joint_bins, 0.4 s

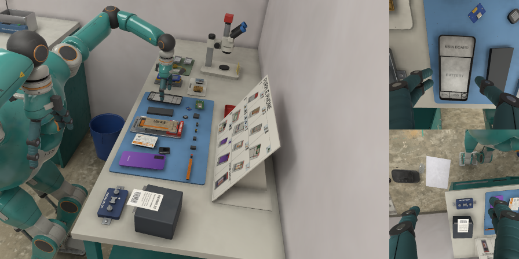R joints 142 95 -61 125 137 -112 -16, 308 -251 275, 0 0 -100, 0 100 0, 126, tips 0 -75 146, 12 74 147, -12 74 147. L joints 88 107 -59 112 -77 84 -61, 436 422 50, -1 1 -100, -1 -100 -1, 79, tips 0 48 145, 12 -48 147, -12 -47 147. Torso joints 359. Base. Camera 693 -777 782, -7 79 -60, 98 15 9

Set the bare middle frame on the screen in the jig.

128 128 128 128 128 128 128 255 128 128 128 128 128 128 128 128 128 121 124 124 128 122 118 129 161 128 128 128 128 128 128 128 128 128 128 128 128 128
